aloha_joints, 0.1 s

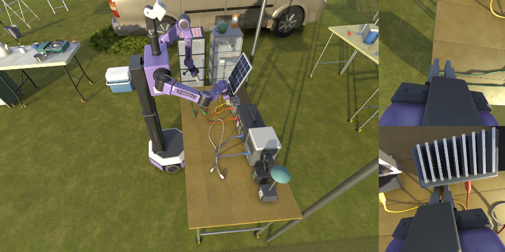R joints 72 28 83 82 -102 -76 89, 588 -111 53, 34 -2 -94, -6 -100 0, 12. L joints 138 -10 5 140 -13 28 2, 375 204 104, 38 -5 -92, -13 -99 0, 17. Torso joints 821. Base. Camera 119 -1277 1154, 6 66 -75, 99 -15 -4
[2.414, -0.170, 0.089, 2.441, -0.223, 0.497, 0.037, 0.18, 1.255, 0.493, 1.457, 1.432, -1.772, -1.329, 1.545, 0.13, 0.821, 0.000, 0.000, 0.000]

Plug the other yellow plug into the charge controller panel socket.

[2.405, -0.166, 0.086, 2.419, -0.221, 0.475, 0.042, 0.18, 1.254, 0.468, 1.462, 1.355, -1.818, -1.271, 1.505, 0.00, 0.821, 0.000, 0.000, 0.000]
